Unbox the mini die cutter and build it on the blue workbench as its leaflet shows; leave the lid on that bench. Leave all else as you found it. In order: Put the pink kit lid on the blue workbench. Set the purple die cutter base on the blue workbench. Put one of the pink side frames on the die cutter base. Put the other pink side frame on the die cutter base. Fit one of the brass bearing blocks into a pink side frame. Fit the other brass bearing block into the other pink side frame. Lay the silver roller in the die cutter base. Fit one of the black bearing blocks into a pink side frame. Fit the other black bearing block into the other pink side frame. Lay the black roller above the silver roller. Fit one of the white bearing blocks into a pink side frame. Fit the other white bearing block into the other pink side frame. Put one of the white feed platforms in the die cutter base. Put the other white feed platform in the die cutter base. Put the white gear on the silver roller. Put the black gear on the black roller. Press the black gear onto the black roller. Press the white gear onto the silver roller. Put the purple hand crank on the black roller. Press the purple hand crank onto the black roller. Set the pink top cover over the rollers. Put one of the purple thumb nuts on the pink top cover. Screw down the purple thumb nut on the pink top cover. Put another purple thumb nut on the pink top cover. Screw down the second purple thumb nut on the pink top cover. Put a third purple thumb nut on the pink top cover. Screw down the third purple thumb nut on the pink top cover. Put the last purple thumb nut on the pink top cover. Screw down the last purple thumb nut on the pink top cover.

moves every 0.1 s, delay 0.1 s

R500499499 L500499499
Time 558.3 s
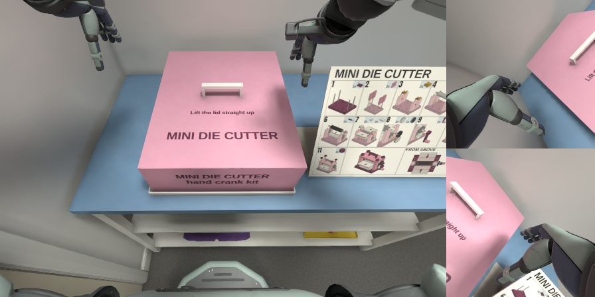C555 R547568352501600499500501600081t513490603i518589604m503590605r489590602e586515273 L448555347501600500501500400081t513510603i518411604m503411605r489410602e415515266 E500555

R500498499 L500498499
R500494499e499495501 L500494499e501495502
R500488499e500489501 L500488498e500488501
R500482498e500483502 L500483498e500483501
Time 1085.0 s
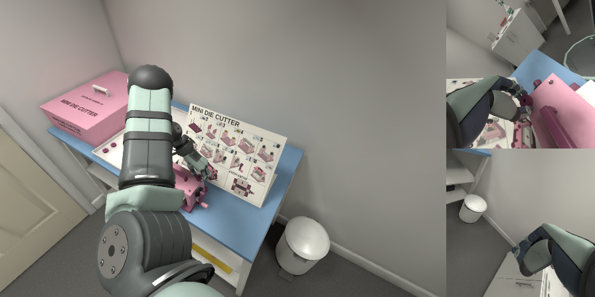C546 R632627194499600499556501583000t518537568i515538604m505537562r491534556e590522183 L482658365500600499420500561019t512476604i520444605m505445605r491466550e469556346 E554546

L498498498500551500500
L498498497499551500500
L498498498499551501500r500499498
L498498498500551501500
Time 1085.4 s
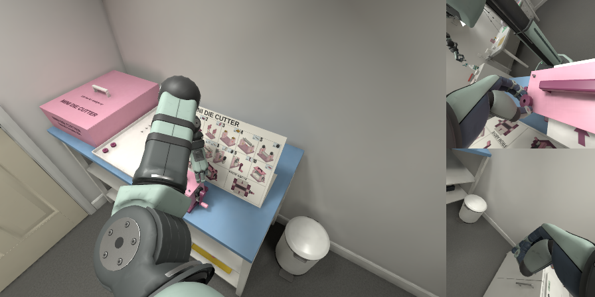C546 R632627194499600499556501583000t518537568i515538604m505537562r491534556e589522183 L481658364500600499485501599019t511476604i520444605m505445605r491465549e485562347 E554546

L498497498500550500500
L498497498500549500500t502492498i500505499m500505498e566512479
L498497499500545501500t501497499i500501499m500502499
L498496499501539501500t500499500i500499500m500499500r500500501
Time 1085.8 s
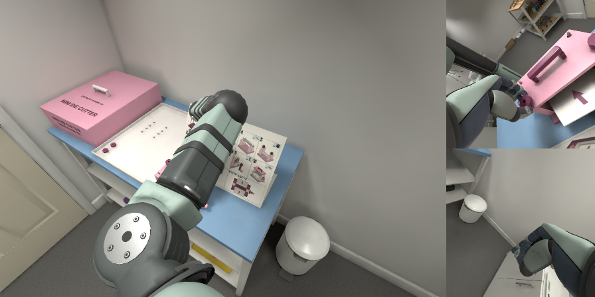C546 R632627194499600499556501583000t518537568i515538604m505537562r491534556e589522183 L481658364500600498554502584020t511477605i520444605m505445605r491464547e512568339 E554546

L498496500501525500500t500500499
L499497500500510500500t499500500i500499500m500498500e514514491
L498499500500491500500i500499500
L498501500500474500500t500502500i500497500m500497500e464484524
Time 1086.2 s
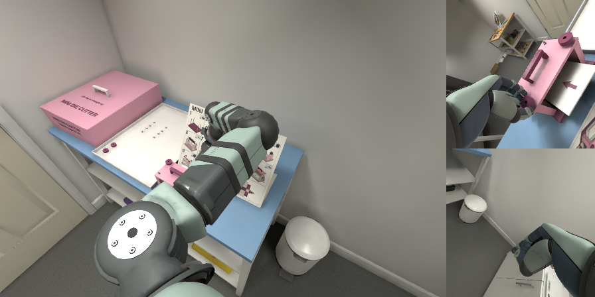C546 R632627194499600499556501583000t518537568i515538604m505537562r491534556e589522184 L481657364499600499567502574023t511479605i520442605m505443606r491464548e519573335 E554546

L497501500500461500500t501507500i500493500m500494500r500501502
L498501499501454500500t502507500i500495500r500501504
L498500499501451500500t502504500i500498500r500502505
L499500499500449499500r500501504
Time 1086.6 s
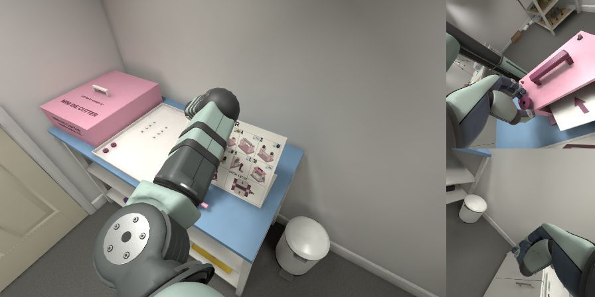C546 R632627194499600499556501583000t518537568i515538604m505537562r491534556e590522183 L481658364499600499509501600035t512485605i520437605m505437606r491465552e494564346 E554546

L500500498500448500500r500501503
L500500498501448500500r500500502
L500500498501448500500t500499500e462482496
L500500498500448500500
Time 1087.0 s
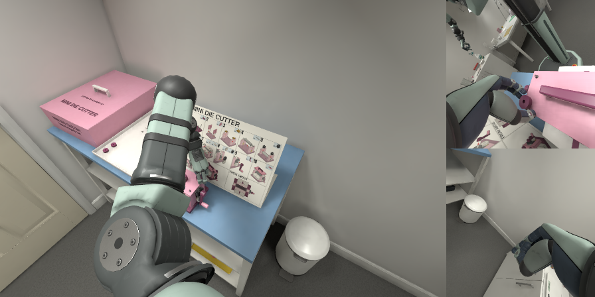C546 R633627194499600499556501583000t518537568i515538604m505537562r491534556e590522183 L481658365500600499436500577035t512485605i520438605m505437606r491466555e473558347 E554546

L499499498500448500500
L499499499500448500500
L500499499501448500500
L500499499501448500500t500498500i500501500m500502500
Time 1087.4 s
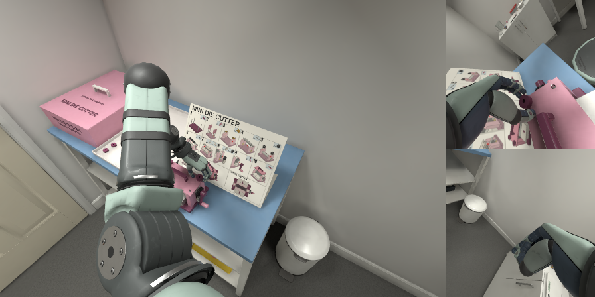C546 R633627194500600499556501583000t518537568i515538604m505537562r491534556e590522183 L482658365500600499400500509034t512484605i520438605m505437606r491466555e464550344 E554546

L500499500501449501500t500495500i500504500m500506500
L499500500500450501500t500495500i500504500
L499500500500451500500t500495500i500504500m500506500
L499499500501454500500t500495500i500504500m500506500
